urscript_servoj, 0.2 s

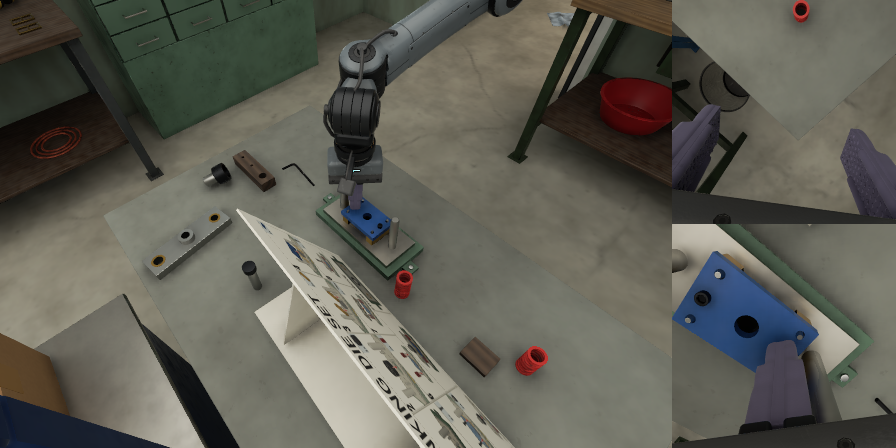R joints -24 -13 50 105 -44 -76 168, 160 -424 72, 0 -1 -100, 8 -100 0, 0. L joints 94 11 -115 97 -58 -3 -107, 452 -9 308, 9 -13 -99, -97 20 -11, 94. Torso joints 671. Base. Camera 643 -398 627, -60 -9 -79, -8 100 -5
servoj([-0.4118, -0.2313, 0.8781, 1.8335, -0.7718, -1.3265, 2.9293]) # right
rq_move(255) # right
servoj([1.6455, 0.1973, -2.0007, 1.7002, -1.0087, -0.0543, -1.8601]) # left
rq_move(0) # left
set_torso([0.671])
set_base([0.000, 0.000, 0.0000])

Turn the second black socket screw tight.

servoj([-0.4340, -0.2031, 0.8462, 1.8128, -0.7807, -1.2967, 2.9813]) # right
servoj([1.6478, 0.1991, -2.0001, 1.7019, -1.0101, -0.0531, -1.8601]) # left
set_torso([0.670])
set_base([0.000, 0.000, -0.0001])
